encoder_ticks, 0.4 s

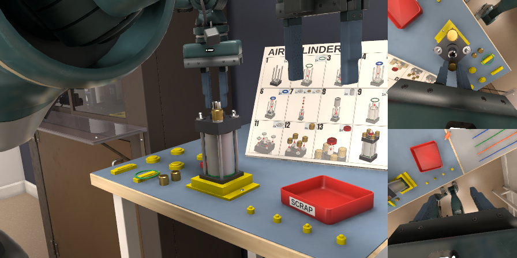R joints 128 61 -114 123 -71 89 -108, 364 -249 250, 1 -1 -100, -24 -97 0, 82. L joints 104 20 -105 91 -77 80 100, 473 54 174, 0 0 -100, -53 85 0, 20. Torso joints 412. Base. Camera -113 -530 310, 65 73 -22, 73 -68 -8
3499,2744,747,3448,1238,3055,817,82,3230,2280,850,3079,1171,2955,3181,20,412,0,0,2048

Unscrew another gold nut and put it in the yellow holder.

3500,2744,748,3448,1239,3056,817,82,3263,2268,809,3077,1206,2928,3767,14,412,0,0,2048
